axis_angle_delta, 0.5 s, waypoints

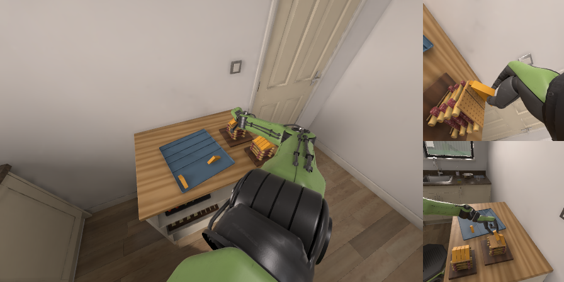R 421 -756 167, 9 -59 -80, 83 -40 38, 7, tips 15 31 124, 15 61 125, 7 44 65, -10 41 58. Base. Head -52 46. Camera 99 -64 732, 43 -55 -72, -79 -61 0

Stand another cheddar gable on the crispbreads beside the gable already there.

position: 0.5 -1.7 -0.6; rotation: 0.37 -0.82 -0.44 4.6; gripper: 0.0; thumb: 0.1 0.6 -0.1; index: 0.1 -0.6 -0.2; middle: 0.0 0.0 0.0; ring: 0.0 0.1 -0.1
base: 0.0 0.0 0.0
